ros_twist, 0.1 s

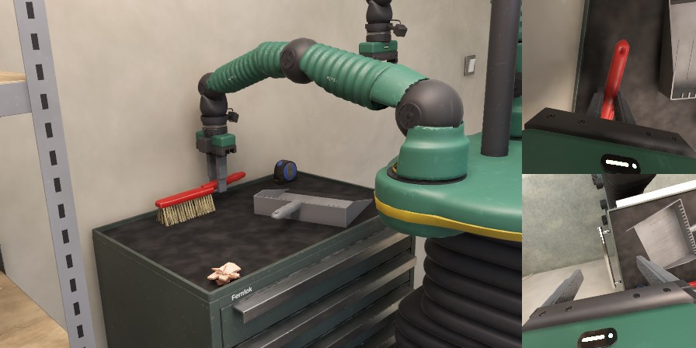R 440 -194 260, 0 0 -100, 0 100 0, 110. L 674 183 54, 2 0 -100, -100 0 -2, 21. Base. Camera -398 1002 474, 71 -65 -28, -68 -73 -4

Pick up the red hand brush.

right_twist: {linear: {x: 0.000, y: 0.000, z: 0.000}, angular: {x: 0.00, y: 0.00, z: 0.00}}
right_gripper: {position: 0.110}
left_twist: {linear: {x: 0.001, y: 0.000, z: 0.070}, angular: {x: 0.00, y: 0.00, z: 0.00}}
left_gripper: {position: 0.000}
cmd_vel: {linear: {x: 0.000, y: 0.000}, angular: {z: 0.00}}
